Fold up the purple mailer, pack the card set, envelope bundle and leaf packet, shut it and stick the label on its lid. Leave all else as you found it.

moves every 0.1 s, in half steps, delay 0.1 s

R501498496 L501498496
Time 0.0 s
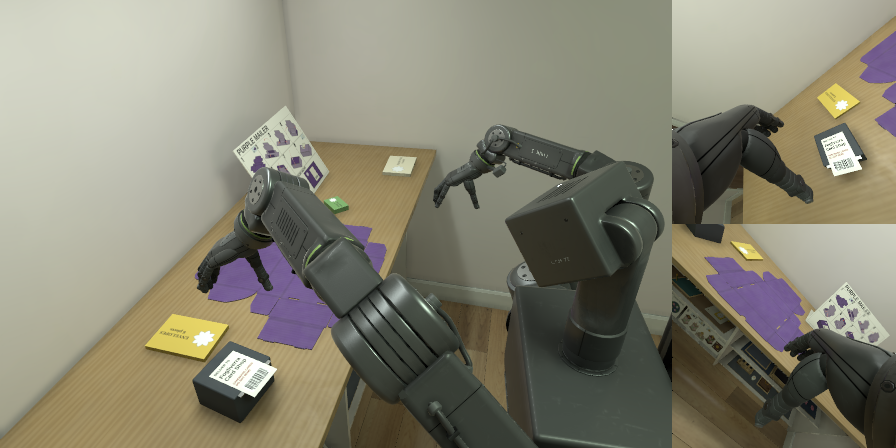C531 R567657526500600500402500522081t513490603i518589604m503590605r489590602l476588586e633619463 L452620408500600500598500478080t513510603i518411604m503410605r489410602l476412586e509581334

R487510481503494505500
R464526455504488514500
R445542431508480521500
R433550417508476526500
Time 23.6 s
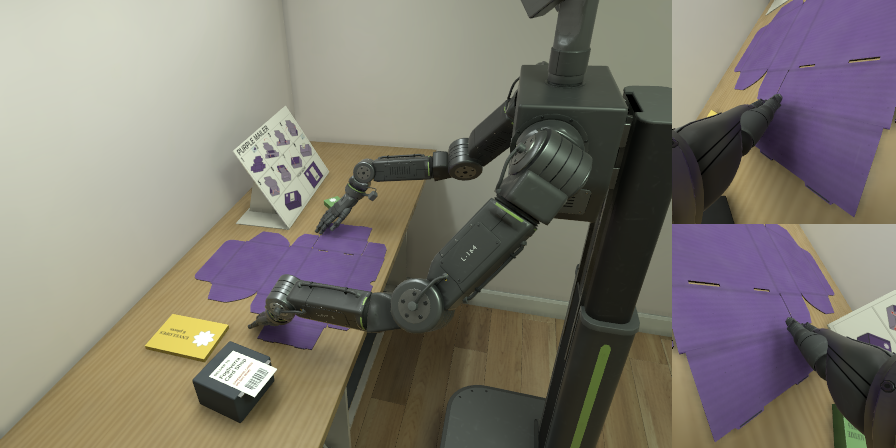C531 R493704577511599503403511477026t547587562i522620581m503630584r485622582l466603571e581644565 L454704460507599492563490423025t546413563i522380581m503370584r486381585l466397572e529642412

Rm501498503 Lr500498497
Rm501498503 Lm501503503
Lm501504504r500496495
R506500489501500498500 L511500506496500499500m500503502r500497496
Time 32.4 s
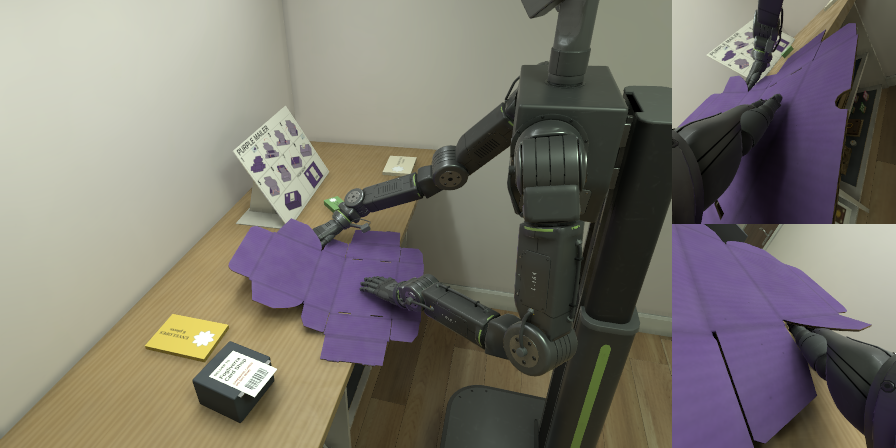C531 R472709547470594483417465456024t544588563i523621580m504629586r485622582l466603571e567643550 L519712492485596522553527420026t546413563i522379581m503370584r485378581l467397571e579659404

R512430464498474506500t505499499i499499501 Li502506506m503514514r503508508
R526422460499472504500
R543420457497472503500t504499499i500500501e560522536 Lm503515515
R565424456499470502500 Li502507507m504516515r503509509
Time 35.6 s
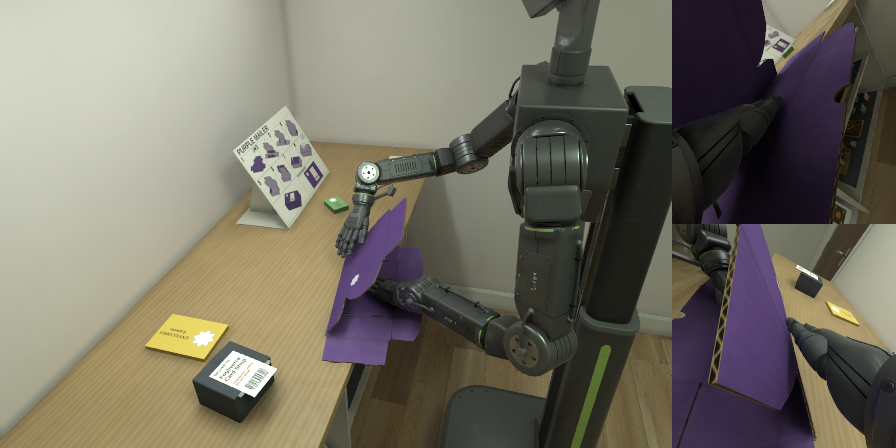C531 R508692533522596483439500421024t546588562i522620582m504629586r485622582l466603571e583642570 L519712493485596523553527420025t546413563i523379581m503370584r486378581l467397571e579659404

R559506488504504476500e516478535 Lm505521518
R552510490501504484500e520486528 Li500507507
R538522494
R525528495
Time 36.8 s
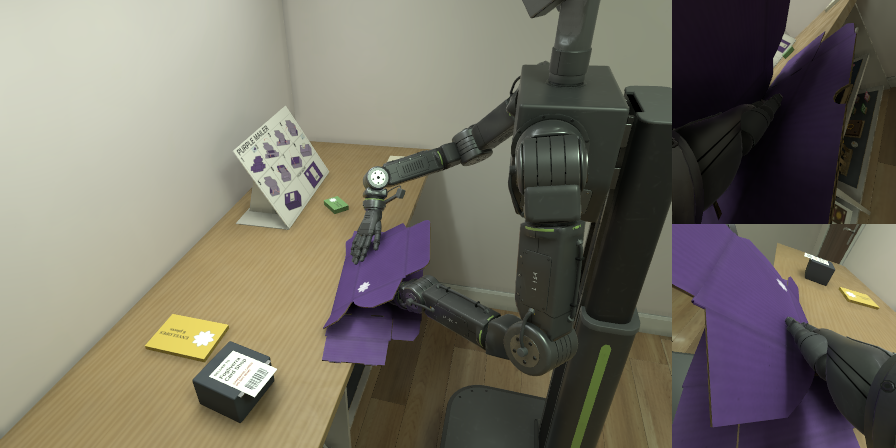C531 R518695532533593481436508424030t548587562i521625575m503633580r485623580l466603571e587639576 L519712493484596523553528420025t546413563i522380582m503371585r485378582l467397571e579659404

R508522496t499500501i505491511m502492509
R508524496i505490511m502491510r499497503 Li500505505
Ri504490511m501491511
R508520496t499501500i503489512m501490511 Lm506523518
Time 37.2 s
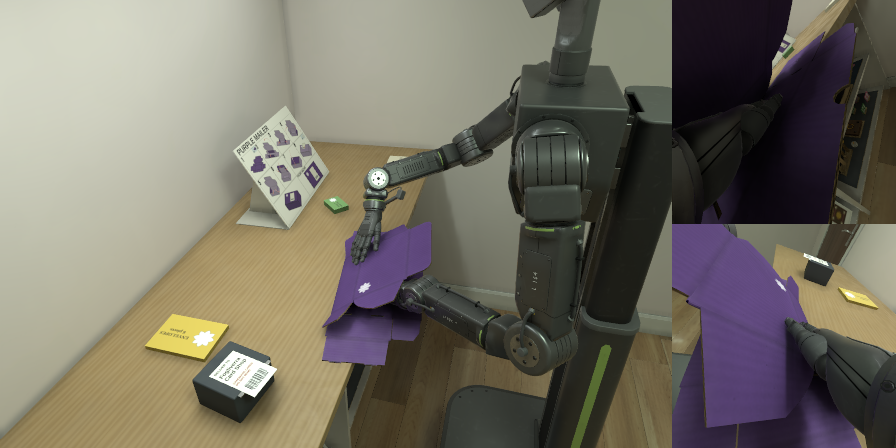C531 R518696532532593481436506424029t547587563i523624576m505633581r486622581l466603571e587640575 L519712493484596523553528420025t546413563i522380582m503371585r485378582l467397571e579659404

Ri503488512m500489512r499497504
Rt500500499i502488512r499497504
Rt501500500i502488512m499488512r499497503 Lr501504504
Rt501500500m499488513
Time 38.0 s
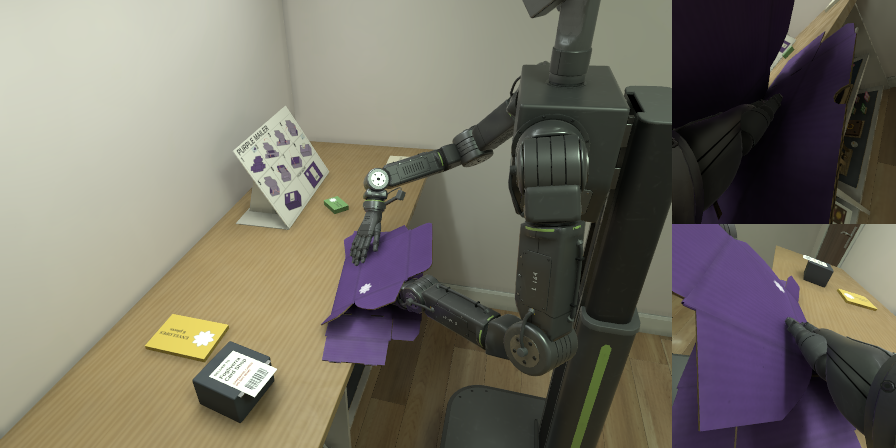C531 R518696531531593480436505424027t547587563i524622579m505631583r485621583l466603571e587640575 L519712493484596523554528420025t546413563i522380582m503371585r485379582l467397571e579659404

Ri501487512m498486513r499499501 Li500504504r500503503
Ri501487512m498486514r499499501
Ri501487512m498486513
Rm498485514
Ri501487513r500499500 Lr500504504
hold
Rm498485514r500500499 Li501505505
Ri500486513r501499501
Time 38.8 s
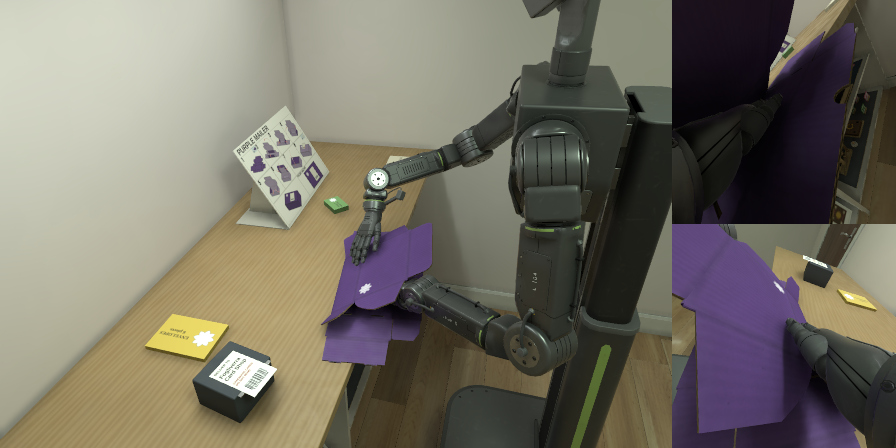C531 R517696531531593480436505424026t546587562i523621580m504630584r484620583l466603571e587640575 L519712493484596523553528420025t546413563i522380581m503371585r485379582l467397571e579659404

Rm498484514r501501500 Lm507524518
hold
Ri500485513r500501499 Li500505506
R510512501m498484514
R509504503i501485513m498484514 Li500505505r500503505
R504492508511492491500m498484514 Li500504505
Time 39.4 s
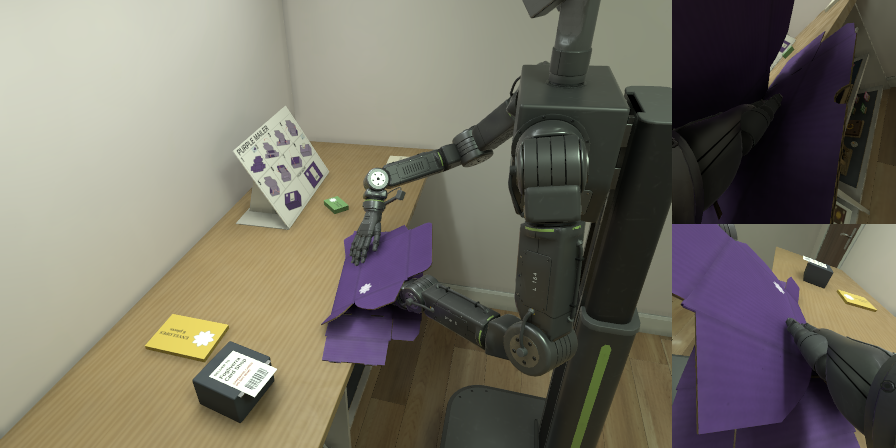C531 R517696531531593480436505424025t546587562i522621581m504629585r485621582l466603571e587640575 L519712493485596523554528420025t546413563i523380582m504371585r485379582l467397571e579659405

R492484510511490491500i501486513m499484514
R472484516513488492500i501486512m499485513e448474498 Lr499503504
R453488520513486494500i501489510m500488510e427464491 Lm505524519
R437492524513484494500i500492506m500492507e415456484 Li498505505m504524519r499504504
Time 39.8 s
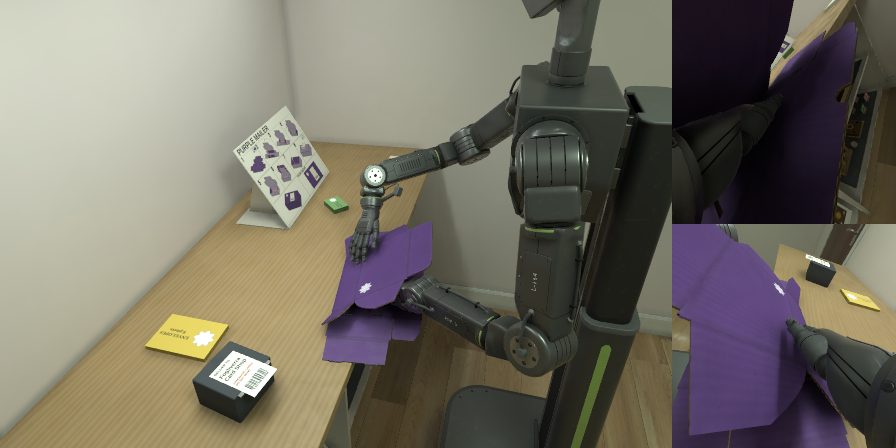C531 R516693532534593484438509422019t546587562i523615587m503623592r485621582l466603571e584638575 L519712492485596523553528420025t546413563i524379582m505371585r486378582l467397571e579659404

R429492523512484496500i499496503m499496503e411452477 Li499504504r499504504
R425486524509488499500i499499500m500498501e409448474 Li499504504r499503503
R425482524504490499500i499503498m501509492e415444472 L506520496i499504503
R425482530503492503500i498501499m501512490e421448465 L506508496
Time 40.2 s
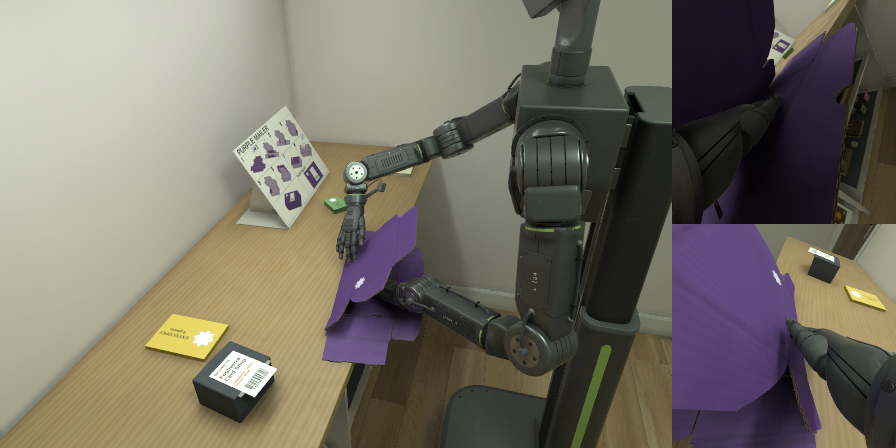C531 R506691536537592492445515418012t546587563i524609592m502615598r485621582l466603571e571631573 L520712493484596523553528420024t546413563i523380582m504371586r486379583l467397571e579659404

R429486538503490505500i499505496m501510491 L506492496
R434492546503490509500i500508492m500506494 L506478496i499504504r499502501
R446496554504488514500i500507493 L506468496488504492500i499503503r499501500
R470504560504488520500i500505494 L502460494489510494500i500499499m503521514r499499498
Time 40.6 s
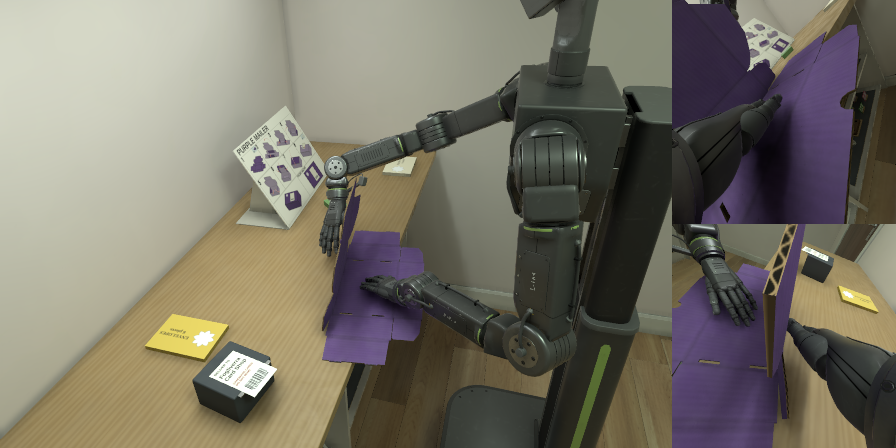C531 R494689542536593494449515415021t546587562i522615587m504627587r485621582l466603571e558624566 L519710493486597521553525419021t546413563i522383585m505375590r486382587l467397571e579659404

R490510568505488523500t501500500i500503497 L494456492489518494500i500497497m501517511r500497496
R507516582505492523500 L481454487487528496500m501511506r500496495e420482474
R514518599507498523500 L471454484483538494500i500498498m500502501e396472470
R524520613509504524500 L463454484483544494500i500498499m496486491e382464474
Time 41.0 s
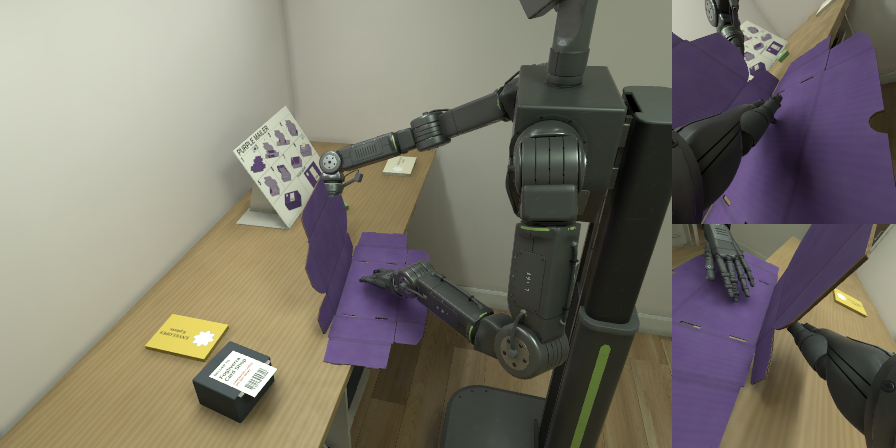C531 R490690552526596498453511412025t547587563i522621581m503629586r485621582l466603571e556622564 L519703491490598517548520414012t546413563i522382583m508395604r485383587l467397571e573658401

R539526618511512525500 L460456481483548494500m495481487e378458479
R566534606511518525500 L460456481484548492500i500499499m496485488r500497496e387456486
R588540584510522522500 L460454481483550494500m498491492
R596542555508524520500 L462454481483550494500m499493493
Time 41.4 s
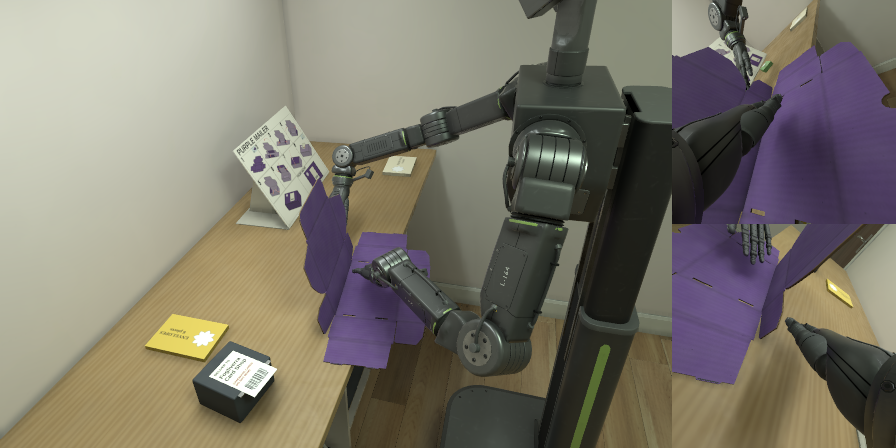C531 R494695570513599502448509415025t547587563i522621581m503629586r485621582l466603571e566624575 L513696489495599509525510404021t546413563i522380582m504378592r485382586l467397571e555652397

R585538530506522515500 L466456482485544495500
R555524512 L475470487489530494500m500498498
R528512503 L486484491495516496500
hold
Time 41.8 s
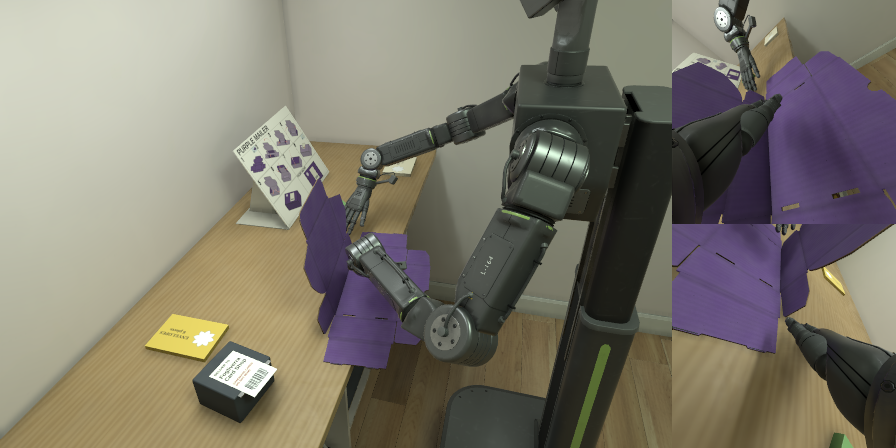C531 R507701578505600505437507423025t547587563i522621581m503629586r485621582l466603571e585627586 L507690486499600501501501400025t546413563i522379581m503371586r485381586l467397571e542645398

hold
hold
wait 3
R503498497 L502502501
hold
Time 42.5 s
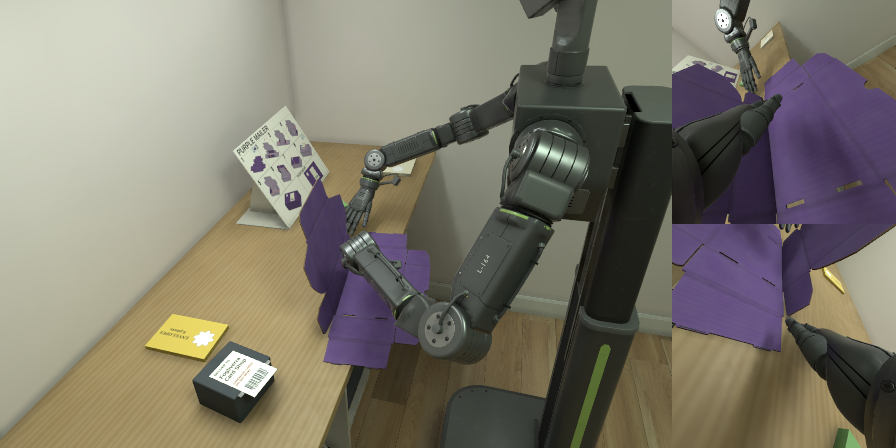C531 R508701578505600505437507423025t547587563i522621581m503629586r485621582l466603571e587627586 L506689486500600500499500400025t546413563i522379581m503371586r485381586l467397571e540645398

hold
hold
Lr500497496
Lt505503502i500502503m500501501
Lt518520513i499510511m500507507r500500499l500500501
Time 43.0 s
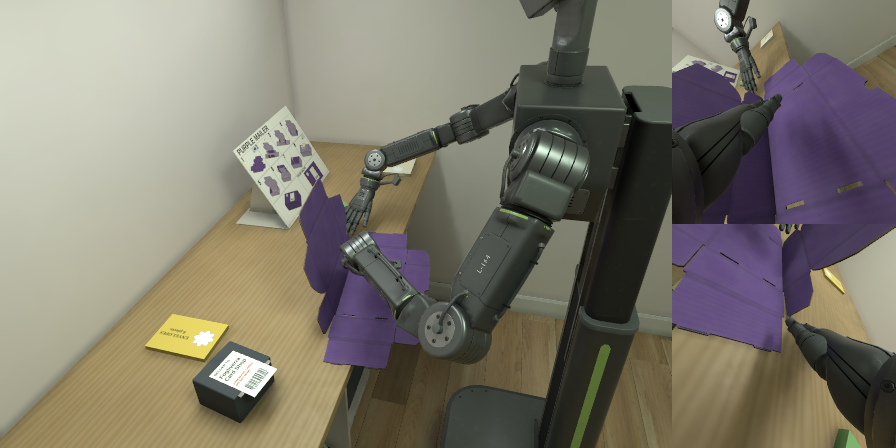C531 R509701578505600505437507423025t547587563i522621581m503629586r485621582l466603571e587627586 L506689486500600500499500400025t546413563i522379581m503371586r486381585l467397571e540645398

Lt516545528i497519517m500520515r501506506l502502503
Lt493567537i496525518m500528516r503519513l505508509
Lt456576529i497521512m500527511r503522513l508513512
Lt455552515m500517505r502518508l506510509
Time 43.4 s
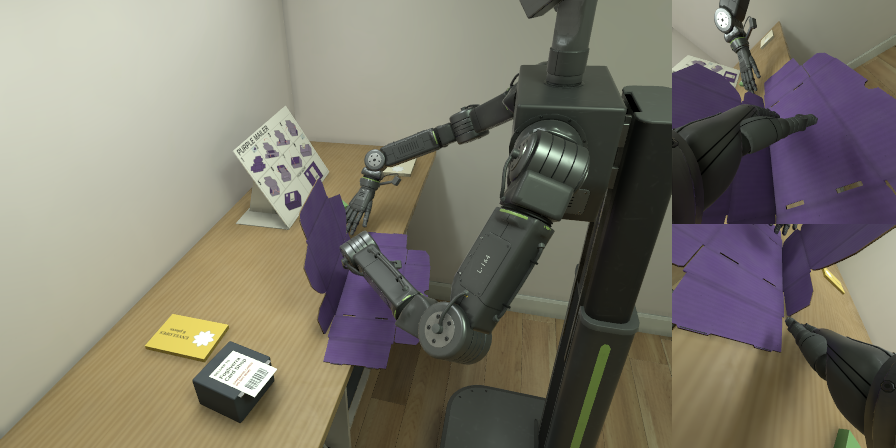C531 R509701578505600505437507423025t547587563i522621581m503629586r485621582l466603571e587627586 L506689486500600500499500400055t557467597i519402600m503396602r488394596l470402577e540645398

Lt470531501m500510502r501510504l504505504
Lt489513497i500502501r501506502l502504503
Lt493506498
R505500497 L501500503t494498501i500505502m500504500r500504500l501504502
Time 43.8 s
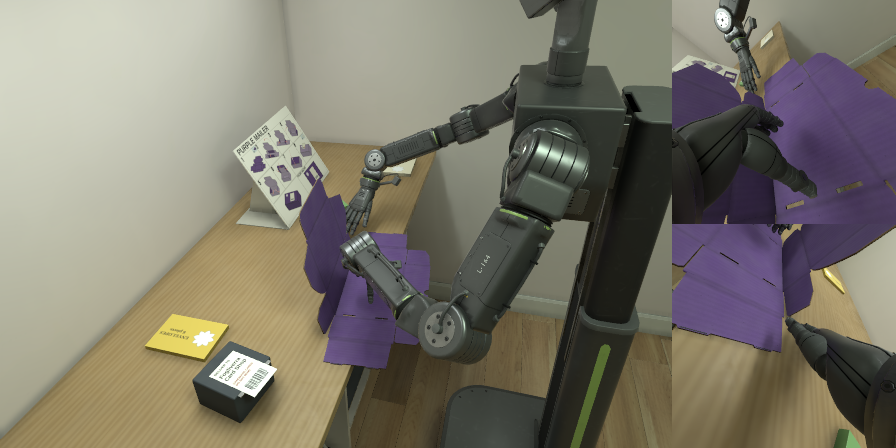C531 R509701578505600505437507423025t547587563i522621581m503629586r485621582l466603571e587627586 L506689486500600500499500400080t517509604i518410604m504410606r489409602l476411585e540645398

R526502492502504501500 L503508528500502500500t496495501i500505502m500502500r500505500l501504502
R547506484503506499500e543490523 L507518557t499484503i500510502m500504500r500507500l500505502
R556512483505508497500 L509524583500504500500t500497500i500503500r500503500l500501501
R549516487506506496500 L512528592499504502500t500498499i500503499m500506499r500504500l500502501
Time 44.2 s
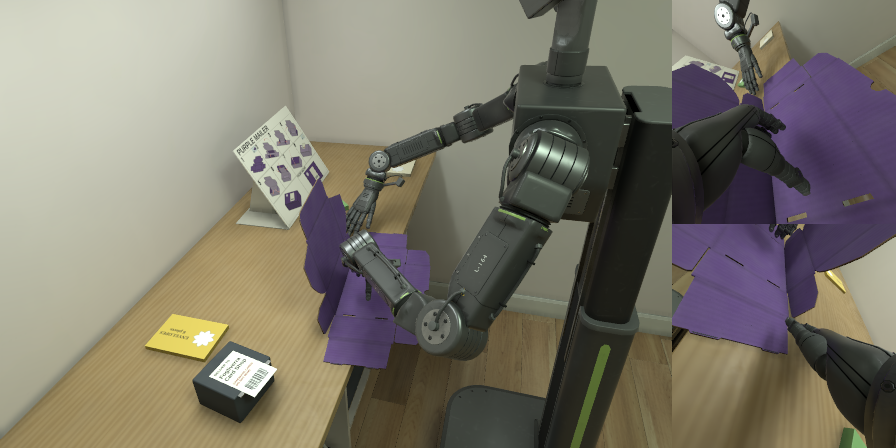C531 R513702576505600506435508424025t547587563i522621581m503629586r485621582l466603571e590627588 L507691491501600500498500400072t513501606i518419606m504413606r490416602l476417588e540646401

R530514491 L512530592499506502500t500502499i500501499m500510500r500504500l501506503
L509532583i500504500m500505500r500504500
R506500496 L506536559t500499499i500504500m500505500r500504500
R506498496m501499501 L503538535502502501500t500497500r500504500l500502501
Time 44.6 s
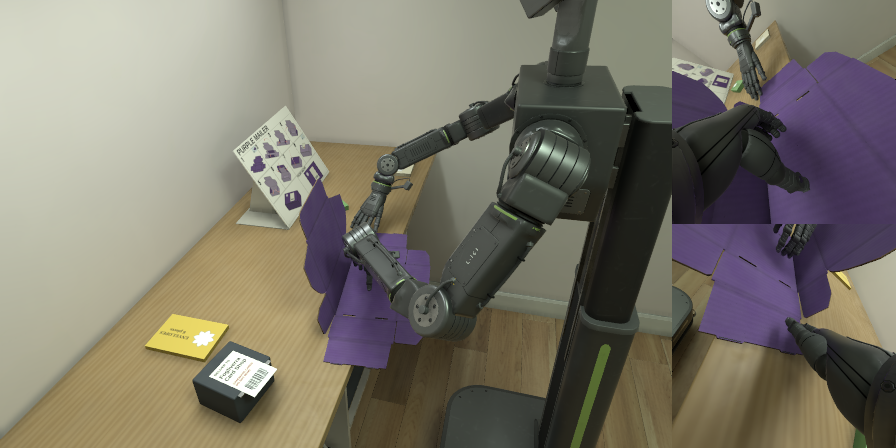C531 R517704575507599508434510426026t547587563i522621581m503630585r485621582l466603571e595626590 L508696505500600499495499400067t513501605i518422605m504422605r490420602l477421590e538649415

R515498494501502498500 L504532512t500496500
R521498494501504498500 Lt500490500i500505500m500503500
R530500493501508498500m501499501 Lt500499500i500501500m500501500
R532500492500510500500
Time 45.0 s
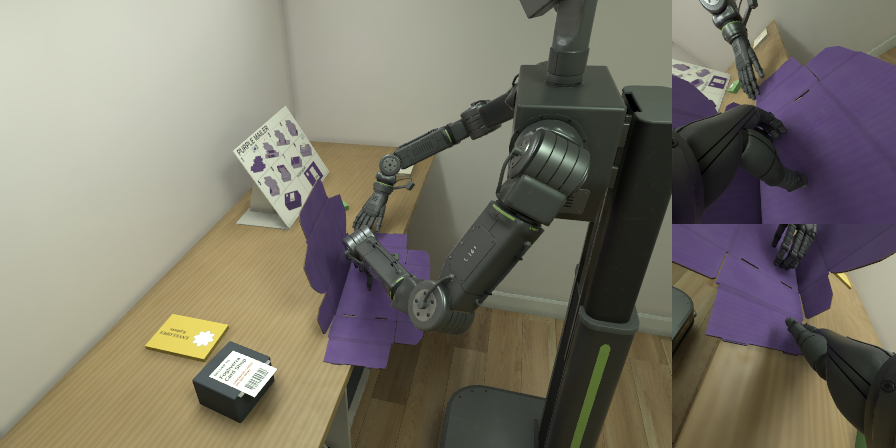C531 R519704575507599508433511427026t547587563i522621581m503630585r485621582l466603571e596626591 L508700508500600500494500400059t513496605i518426605m503424605r490424602l477423591e539650420

R534500492500512500500m502498502 Lt500501500i500498500m500500501
R532500492500512500500m503497503
R528500492501512498500m504496504
R519498494500508500500m503497504 L499504496m499499501
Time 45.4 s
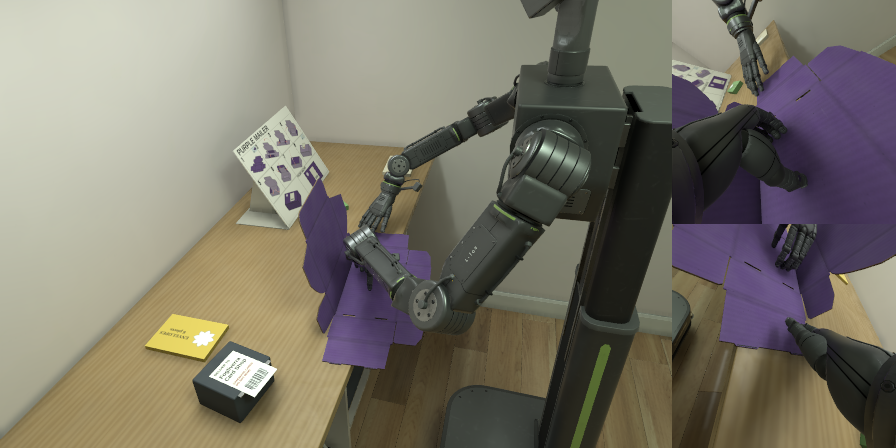C531 R524704574507599507428510432026t547587563i522621581m503631583r485621582l466603571e601624592 L509700509500600501494501400060t512497605i518424605m504425605r490424602l477423591e539650420

R491488501497502503500m503497503 L499498496498506499500
R463476509494494504500m502497504 L498488493498512499500
R430470513494480504500m501496504 L494478479500518500500m499498501
R409468514497468503500m499500501 L488470460500518500500m500499500
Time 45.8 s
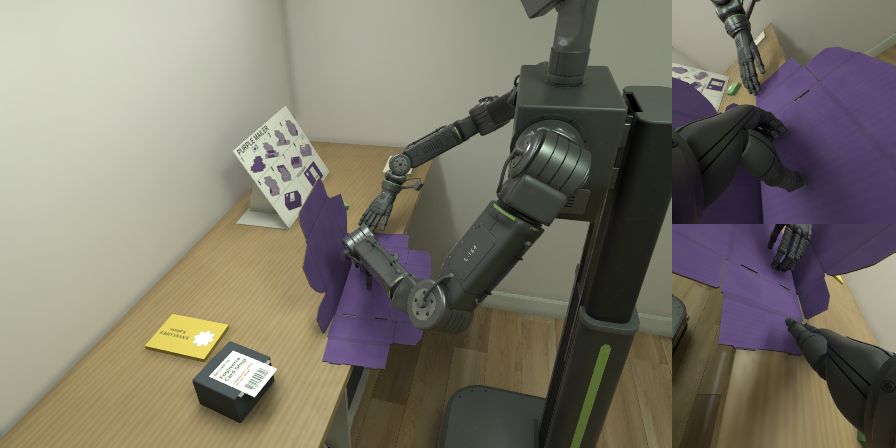C531 R523702574506600505427508432025t547587563i522621581m506628586r485621582l466603571e602624593 L508700508500600500491500400061t512497605i518424605m503424606r490424602l477423591e538650420

R401470512499460502500m498501499 L481470437500514500500i500501500
R405472509501460503500 L477476423m501501499
R433480505502470501500 L481484437
R464488501
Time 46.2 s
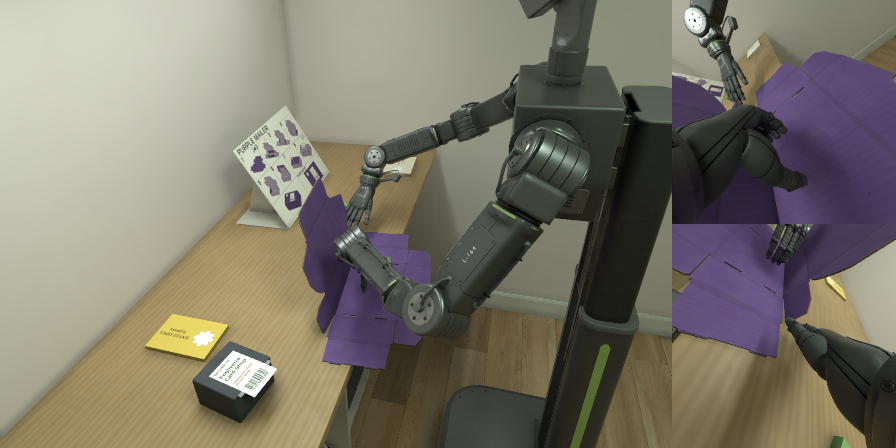C531 R507698577504600505442507419025t547587563i522621581m504628586r485621582l466603571e588626587 L505695499500600500483500401060t512497605i518425605m503424605r490424602l477423591e536647414

R487494500
hold
hold
R503498499500500500500
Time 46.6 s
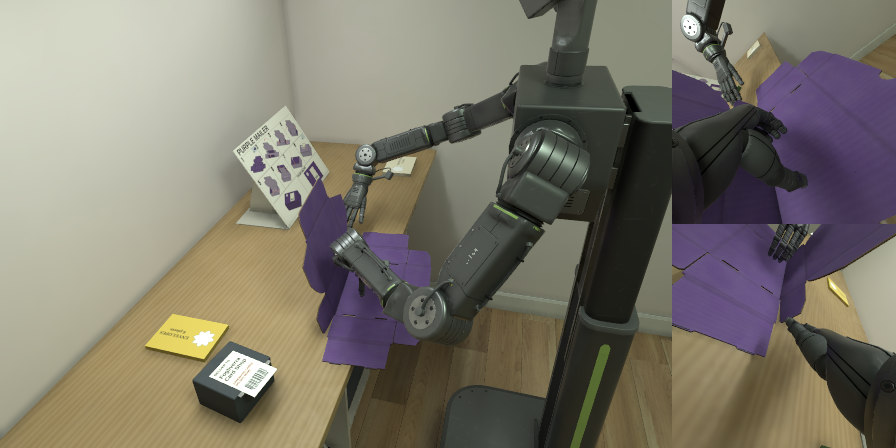C531 R504697577504600506446507416025t547587563i522621581m504628586r485621582l466603571e581626584 L504695496500600500483500401060t512497605i518425605m504425605r490424602l477423591e536646410

L501500498
hold
R499500496500498500500 L505502497500494500500
R497500491500494500500 L511508497500484500500
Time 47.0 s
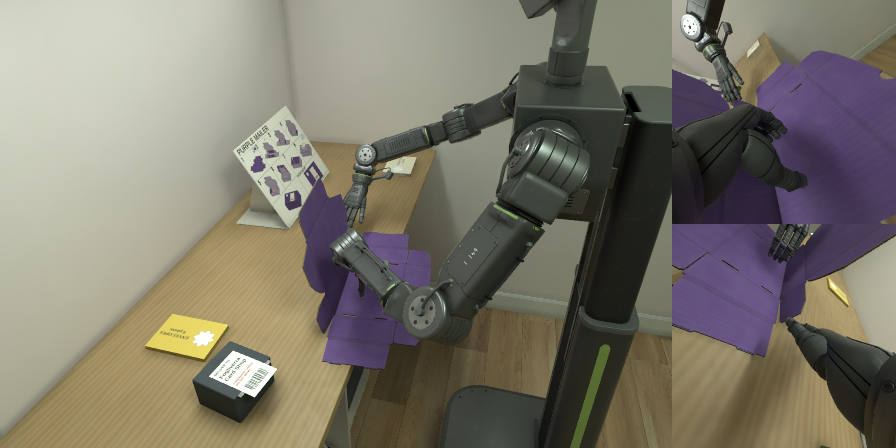C531 R504697577504600506446507416025t547587563i522621581m504628586r485621582l466603571e581626584 L504695496500600500483500401060t512497605i518425605m504425605r490424602l477423591e535646410

R491502476500486500500 L512522496500480500500
R485506455500476500500 L509540497
R501510439503480499500 L505546497
R538512437507498498500e532502517 L503534499502496501500
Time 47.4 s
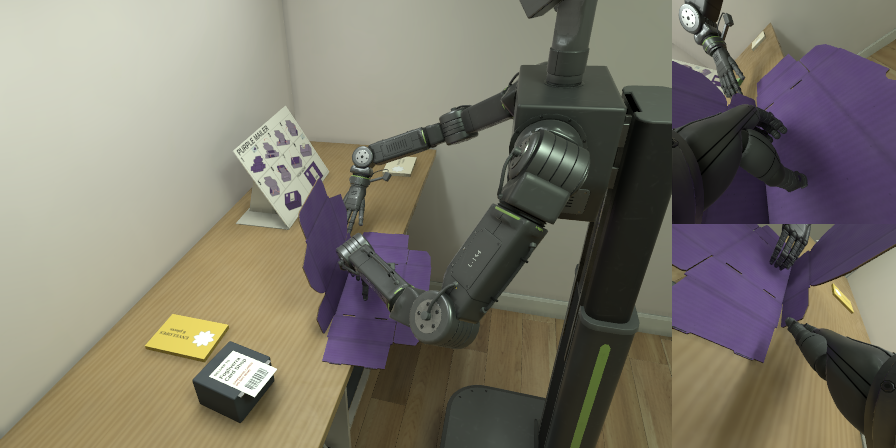C531 R503698573503600506453507412025t547587563i522621581m504628586r485621582l466603571e579626583 L506699496500600500492500400060t512497605i518425605m504425605r490424602l477423591e538648409

R572510435509516497500
R591508435508530496500 Lt500499500i499499500m499499501
R588506430506534496500 Lm499498501
R579504425504536495500
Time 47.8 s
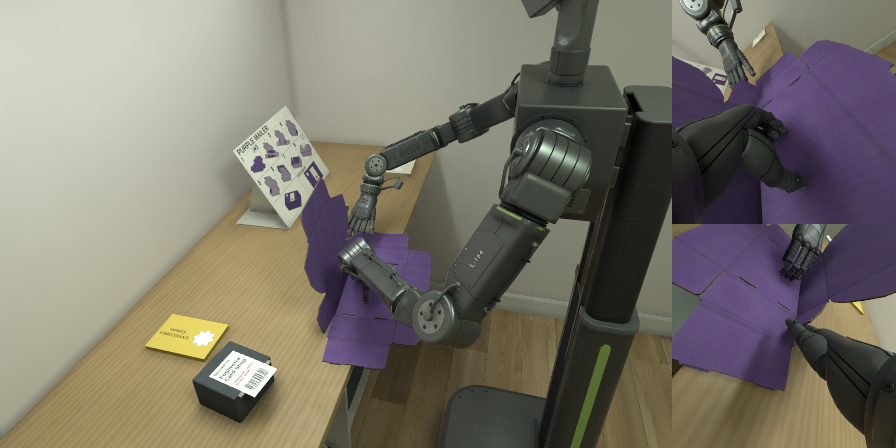C531 R513699563506599511447512416025t547587563i522621581m504628586r485621582l466603571e586626587 L506700496500600501493501400060t512498604i518426605m503426605r490424602l477423591e539648410

R572500421504536495500i501500500 Li500498500
R567498419504536495500i502500500 L501514496498500499500t502498500
R559498416501536496500 Li500497500m499497501
R547498414501538496500
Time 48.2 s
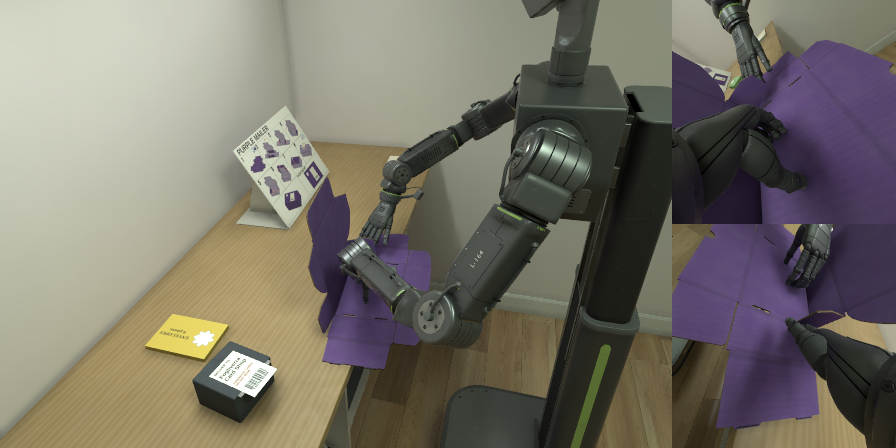C531 R524700551511599512432516429025t547587563i521620582m504628586r485621582l466603571e596626590 L506700496500600501493501400060t512498604i518425605m504426605r490424602l477423591e539648410

R529500413501542498500i502500499 Lt502497500
R512500411500546500500 Lm499497501
R493502411500550500500i501501499 Li500497500
R480502413500550500500i499501500 Lt503497501m499496502
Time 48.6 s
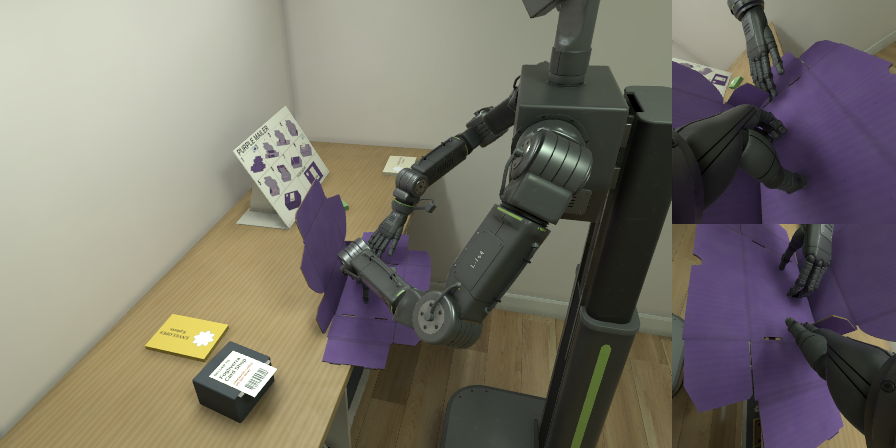C531 R529700537514598510417517446024t547587563i523620581m503628587r485621582l466603571e600630588 L506700496500600501493501400060t512498604i518425605m503425605r490424602l477423591e539648410

R466502419500550500500
R454500424500548500500m501501499
R456500437499540502500 Li500501500
R468500458499526502500m500502498 L501514496
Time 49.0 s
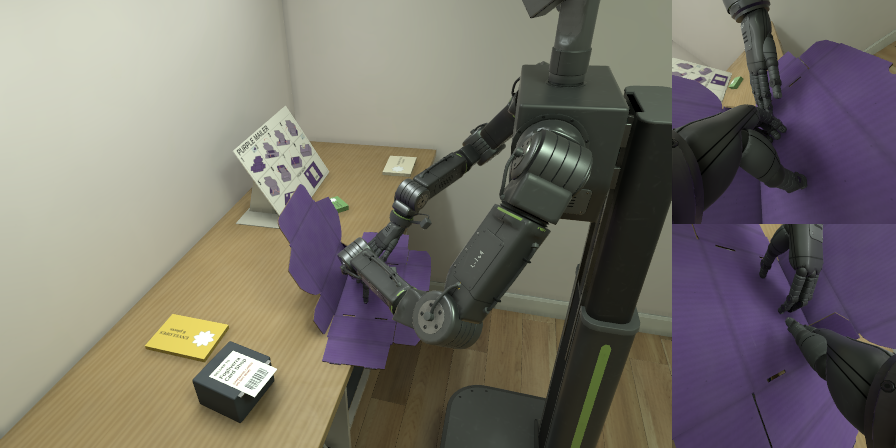C531 R524700524517598505406518471025t547587563i522621581m504627587r485621582l466603571e596640578 L506700496500600501493501400061t512498604i518422605m503426605r490424602l477423591e539648410

R490500484 Lt503496501i500502500m499495502
R513498506500498500500m500502498
R535498528500486500500m500502498r501501499e525476538
R557498550500476500500 Lt503497500m499495501
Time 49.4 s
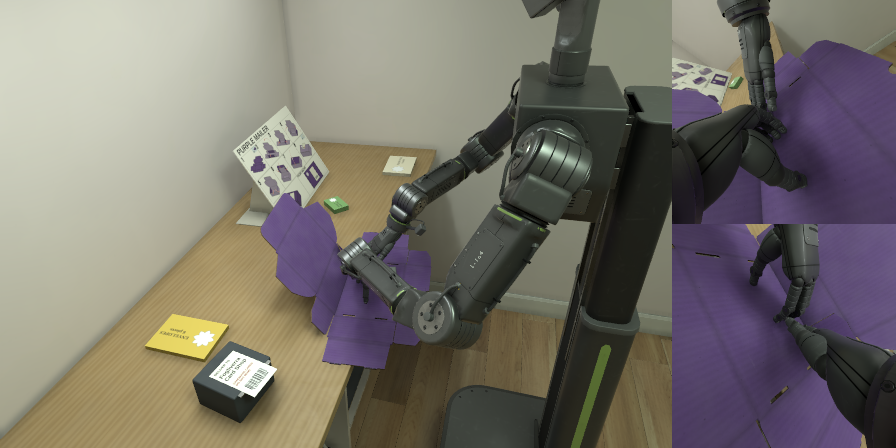C531 R523700521517598504404517478025t547587563i522621581m504629585r485621582l466603571e594644573 L506700496500600501493501400060t512497605i518424605m504425605r490424602l477423591e539648410

R565500572499468502500
R561502590499464504500m500499501 Lt501497500i500502500m499499500
R548500598495464509500 Lt501492500i500504500m499502500
R533494597491466514500m500499501 Li500504500
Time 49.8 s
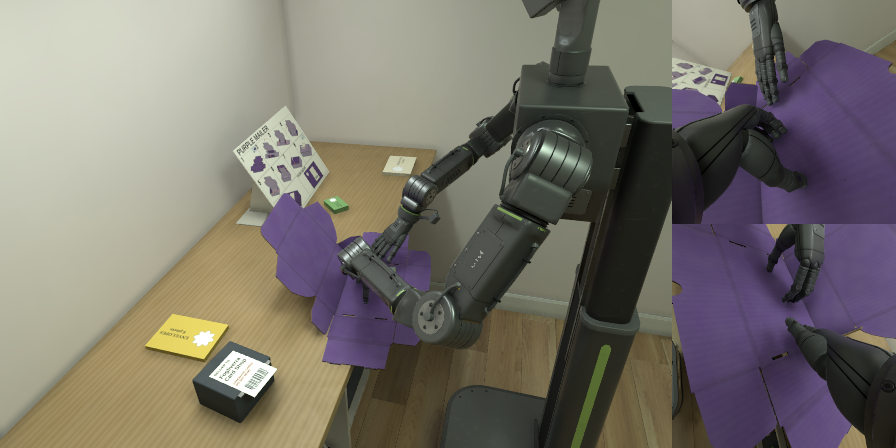C531 R532701533515599507409516462026t547587563i522621581m504630585r486622582l466603571e601636583 L506700496500600501493501400060t512497604i518425605m504425605r490424602l477423591e539648410

R517484588487468521500 Lt501494500i500502500
R500474576485470527500 Lt501495500m500500501
R476466561483470532500 Lt501496500i500501500
R448462548485468533500 Lt501497500
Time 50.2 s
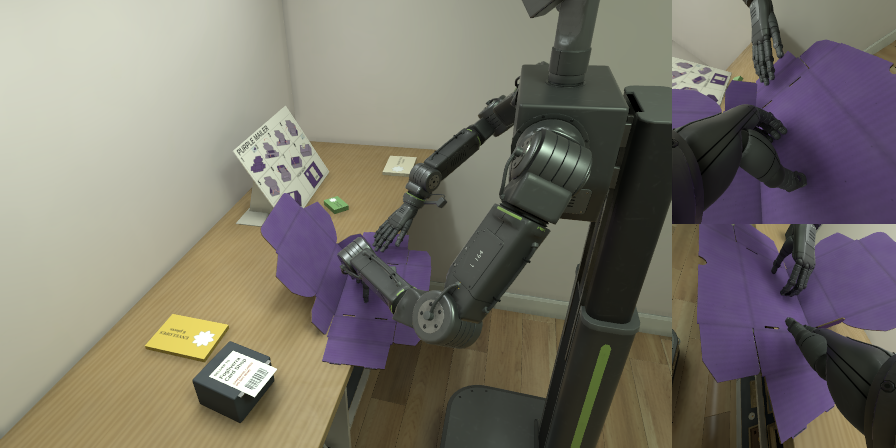C531 R534698546502600501417503445025t547587563i522621581m504629586r486622582l466603571e609625593 L506700496500600501493501400058t512496604i517426605m504426605r490424602l477423591e539648410

R424460538487466534500 Lt500498500i500500501
R409460533489466534500
R411466509489470534500 Li500499500
R423482472484476535500 Lt500499501
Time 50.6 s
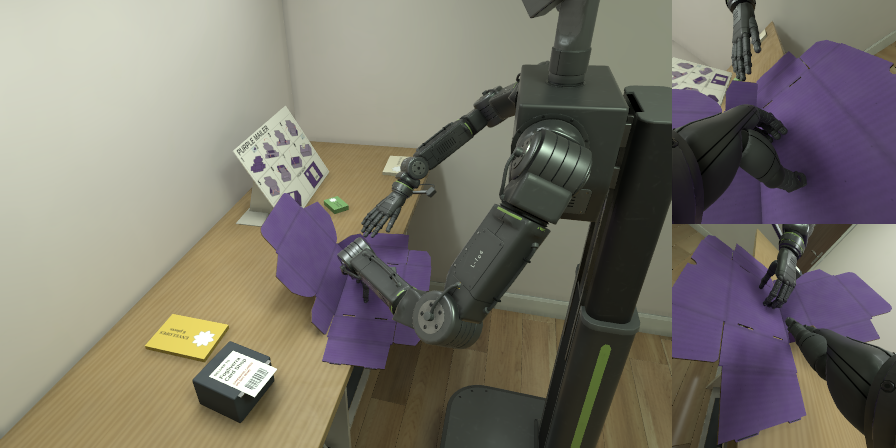C531 R523692553485599493430484431025t547587563i522621581m504629586r486622582l466603571e606618596 L506700496500600501493501400058t512496604i518426606m504426605r490424602l477423591e539648410

R452506448482484528500
R485530449487492519500 Lm500499500
R514542463
R532542475
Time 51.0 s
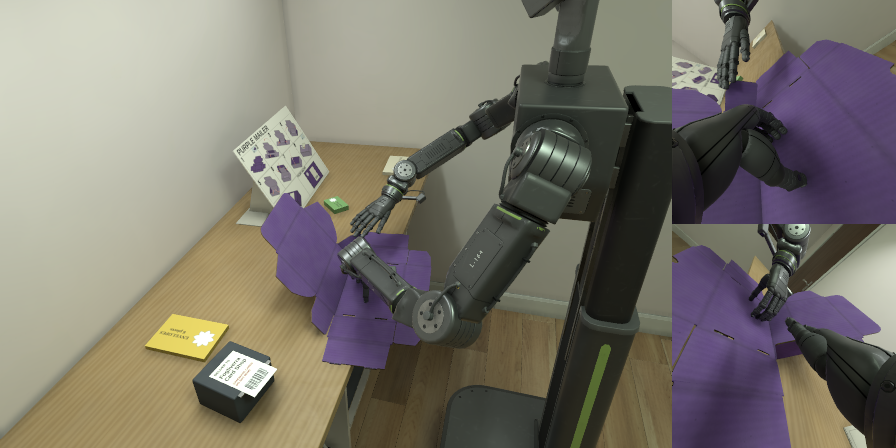C531 R515693546472594483439469427025t547587563i522621581m504629586r486622582l466603571e603626592 L506700496500600500493500400058t512496605i518426605m504426605r490424602l477423591e539648410

R534526486m500500499
R527506494r501498503
R527484502499502496500m499498502r501495506 Lt501500500
R540462505499504491500m499499502r501495507
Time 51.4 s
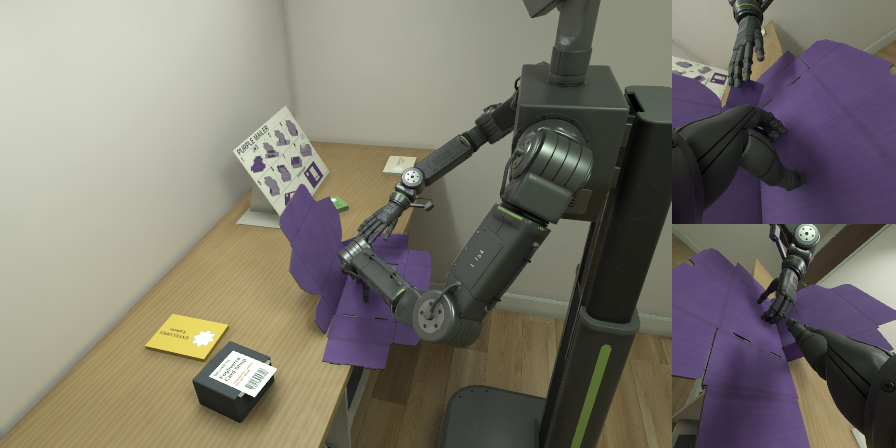C531 R519696544470594482440467427025t547587563i522621581m504629584r485625577l466603571e606629590 L506700496500600500493500400058t512496605i517426605m504426605r490424602l477423591e539648410

R571452502496510486500r501496505e536426545
R602456496494514479500r500499501
R604468492494514481500
R573482490494510485500
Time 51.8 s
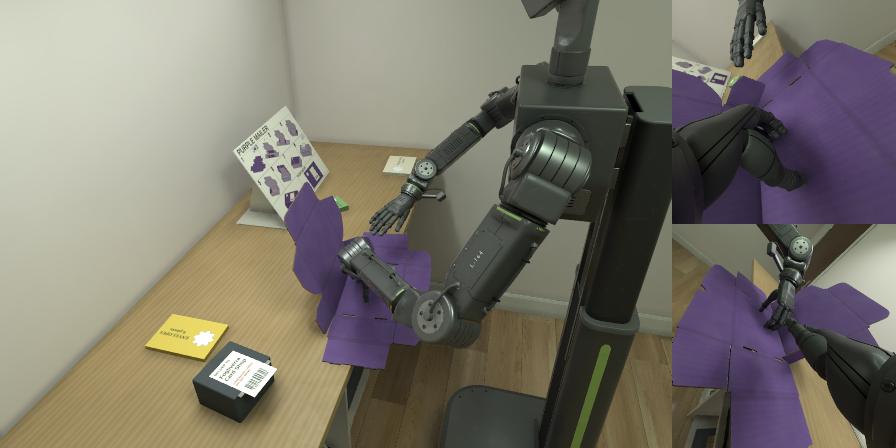C531 R531690544476595482434470432025t547587563i522621581m503629586r485621583l466603571e612620596 L506700496500600500493500400058t512496605i518426605m504426604r490424602l477423591e539649410

R536492493r500501499
hold
hold
hold
